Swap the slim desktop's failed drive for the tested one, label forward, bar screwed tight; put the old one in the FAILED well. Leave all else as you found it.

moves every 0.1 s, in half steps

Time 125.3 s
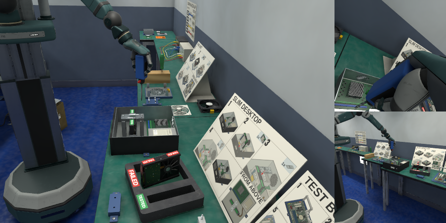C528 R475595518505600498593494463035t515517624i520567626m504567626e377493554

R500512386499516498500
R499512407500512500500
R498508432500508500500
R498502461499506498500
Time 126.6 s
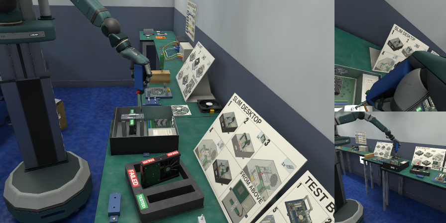C528 R476599500506600497589493455035t515517624i520567626m504567626e377503545

hold
R500498500500500500500
hold
R498502501
R498508501
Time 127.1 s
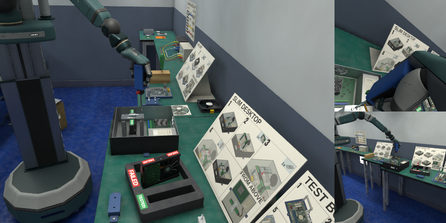C528 R476599500506600497589493455035t515517624i520567626m504567626e378503545

R498514501
R500514500
R500516500
R500516500
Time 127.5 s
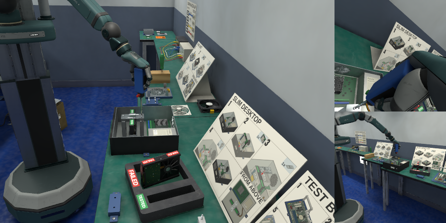C528 R476603500506600497589493455035t515517624i520567626m504567625e378505545

R498516501t502541486
R498520501
R498526501
R497530499
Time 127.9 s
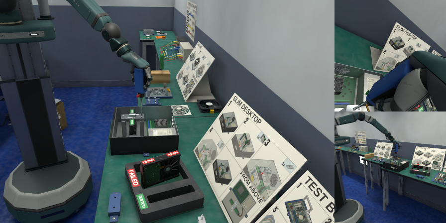C528 R476603500507600496589492455035t514517624i520567625m504567625e379506545

R497532499t505542485i500471488m501485494
hold
hold
hold
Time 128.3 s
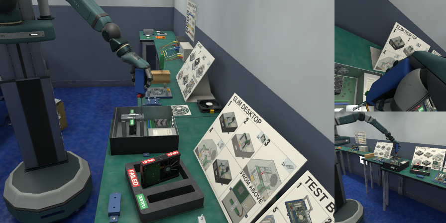C528 R476603500507600496589492455035t513517624i526566626m505568625e379507545

R496532502
hold
R496532500
hold
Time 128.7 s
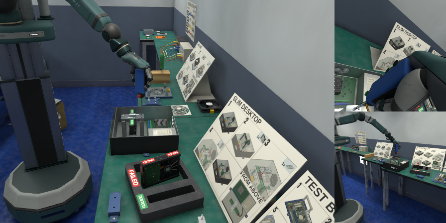C528 R476603500507600496589492455035t513517624i526566626m505568625e379507545

R496532500
hold
R496532500
hold
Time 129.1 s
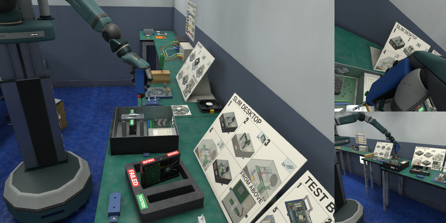C528 R476603500507600496589492455035t513517624i526566626m505568625e379507545

R496532502
R496534502
hold
R496532500
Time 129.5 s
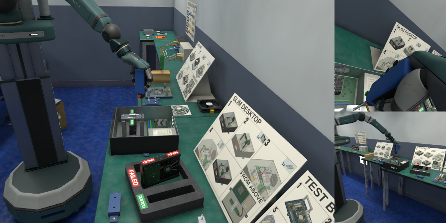C528 R476604500507600496589492455035t513517624i526566626m505568625e379507545

R496532500
hold
Ri493474489
R491532495501502502500
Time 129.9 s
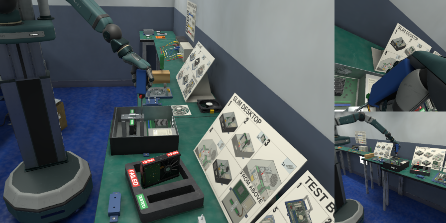C528 R477604501507600496589492456035t505518623i522566625m506571626e379507545

hold
R485534483t514540487i500472488
hold
hold
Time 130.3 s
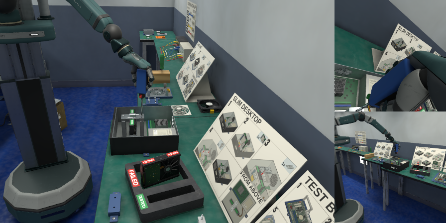C528 R477604501508600496589491456034t506518623i527564625m506570626e379507545

hold
Ri493475490
hold
R492528497
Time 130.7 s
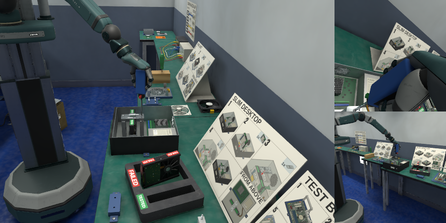C528 R476604500508600496589491455034t507518623i531563625m507570626e379507545

R493524499
R493520499i489477490
R493514499
R495510498
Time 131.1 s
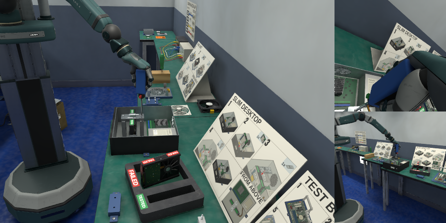C528 R477604501508600497589491455035t505518623i524565626m506571626e379506545

R492506493i495473488
R489504492497496504500
R491504495494490505500
R493504504490486507500
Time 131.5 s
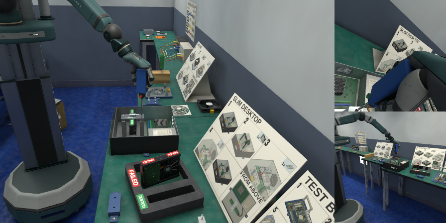C528 R477604502506600494591491460035t506518623i524565626m505570626e379506546

R495506509488482508500
R498506514487480509500t510540487i496473488
R499506516487478511500
R501506515489482510500
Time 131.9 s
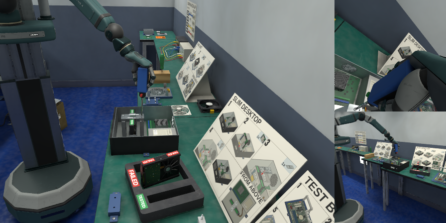C528 R478604505503599485596493474035t509518623i521566626m504570626e380506547

R501506511492486506500
R497502504t506540487i499471487m500483494
R496500500
R496496497
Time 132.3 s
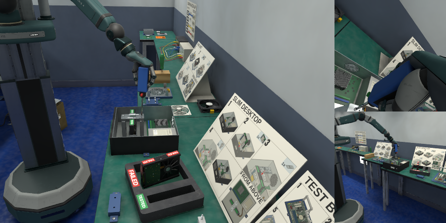C528 R478605507503598482597494479035t508517623i518567625m503569626e380506548

R496490497t505540487i501469486m502484494
R495478489503504501500
R489464483506512499500t504540487i501470487
R467462474513522494500i497474489
